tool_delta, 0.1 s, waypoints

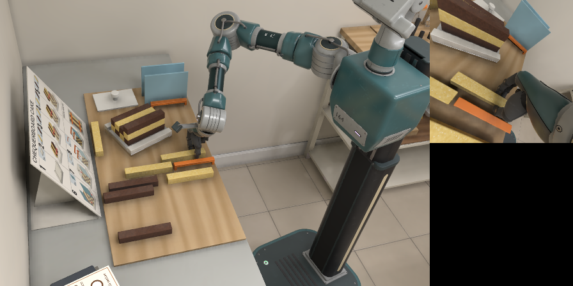R 37 1095 1121, 2 99 -10, -30 11 95, 23, tips 15 22 124, 24 59 126, 6 61 125, -10 40 66, -22 39 60. Base. Camera 1128, 7 68 73, 100 -10 0

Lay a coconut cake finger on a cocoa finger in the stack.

R500500500500499499480t501513498i499494498m500494498r500500495l501501495 B500500500
